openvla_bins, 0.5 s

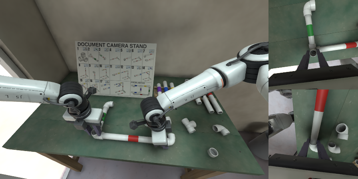R 142 241 493, 34 70 63, 9 -69 72, 32. L -183 199 492, 0 71 70, 100 6 -7, 32. Base. Head -10 44. Camera 538, 0 -72 -69

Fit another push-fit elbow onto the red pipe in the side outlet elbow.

124 128 128 128 129 127 92 128 128 128 128 128 128 0 128 128 128 128 128
